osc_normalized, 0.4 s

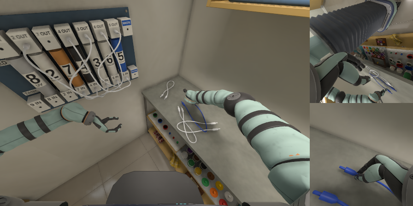R 637 -306 887, 33 7 -94, 21 -98 0, 0, tips 13 34 105, 14 48 107, 5 37 55. L 380 197 1024, 59 -71 -39, 79 42 44, 25, tips 13 -20 105, 18 -58 105, 4 -59 105. Base. Head 0 46. Camera 89 1 1494, 67 0 -74, 0 -100 0

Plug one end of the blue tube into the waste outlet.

[-0.180, -0.204, 0.240, 0.010, 0.003, -0.382, 1.00, -0.005, -0.049, 0.025, -0.007, 0.050, 0.026, 0.000, 0.003, 0.011, -0.003, -0.001, 0.001, 0.000, 0.000, 0.000, 0.37, 0.000, 0.000, 0.000, 0.000, 0.000, 0.000, 0.000, 0.000, 0.000, 0.000, 0.000, 0.000, 0.000, 0.000]
